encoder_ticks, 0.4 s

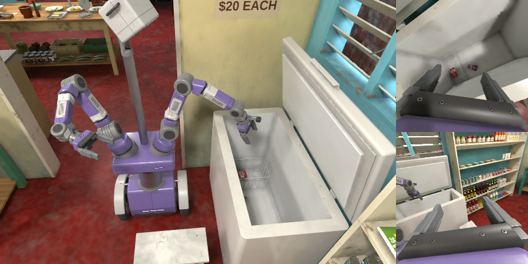R joints -9 -15 -14 123 70 60 69, 374 -97 1114, 44 89 -8, 90 -44 4, 94. L joints 88 -8 18 105 -21 39 173, 140 642 914, 0 47 -88, 78 -55 -30, 94. Torso joints 23. Camera 1155 232 1893, -74 7 -67, 9 100 1
1946,1878,1890,3447,2847,2732,2835,94,3049,1955,2249,3244,1813,2487,4014,94,23

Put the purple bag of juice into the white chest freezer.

done
